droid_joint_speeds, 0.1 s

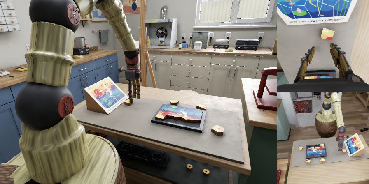R joints 12 24 31 81 -1 44 98, 638 -128 926, -1 -1 -100, 94 -33 0, 59. Torso joints 244. Base. Camera -326 -277 1359, 92 11 -38, 11 -99 -3

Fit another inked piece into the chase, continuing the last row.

[-0.15, 0.15, -0.06, -0.17, 0.00, 0.08, 0.98, 0.55, 0.000, 0.000, 0.000, 0.00]
